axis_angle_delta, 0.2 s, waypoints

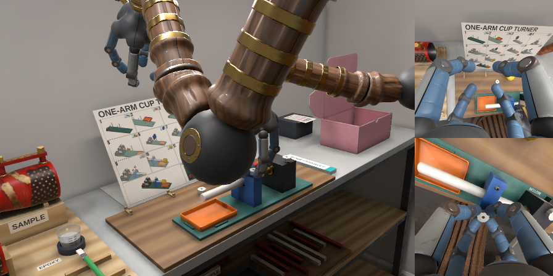R 480 44 126, 0 0 -100, -37 -93 0, 19, tips 0 -20 178, 18 -1 178, 0 18 178, -20 -1 177. L 678 238 390, 55 -15 -82, 55 -67 50, 53, tips 0 37 179, 36 0 179, 0 -36 179, -37 0 179. Base. Camera -145 686 515, 74 -59 -32, -63 -77 -5

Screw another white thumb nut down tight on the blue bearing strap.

right position: -0.1 0.1 0.0; rotation: 0.00 0.00 1.00 13.0; gripper: 0.6; thumb: 0.0 -0.1 0.0; index: 0.1 0.0 0.0; middle: 0.0 0.1 0.0; ring: 0.0 0.1 0.0
left position: 0.0 0.0 0.0; rotation: 0.94 -0.33 0.04 0.1; gripper: 5.4; index: 0.0 0.1 0.0; middle: 0.0 0.0 0.0; ring: 0.0 0.0 0.0
base: 0.0 0.0 0.0
